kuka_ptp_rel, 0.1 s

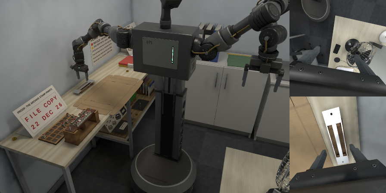R joints 89 127 -128 77 -53 9 -139, -60 -756 92, 0 0 -100, 3 -100 0, 74. L joints -1 133 7 111 -77 41 118, 353 525 501, 0 0 -100, 0 100 0, 110. Torso joints 822. Base. Camera 1315 448 976, -77 -36 -52, -41 91 -2

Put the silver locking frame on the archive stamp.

R: PTP_REL {A1 3.08, A2 -0.81, A3 -4.07, A4 -2.28, A5 1.63, A6 0.14, A7 -0.48}
L: PTP_REL {A1 0.06, A2 -0.04, A3 -0.06, A4 -0.01, A5 -0.02, A6 -0.02, A7 -0.06}
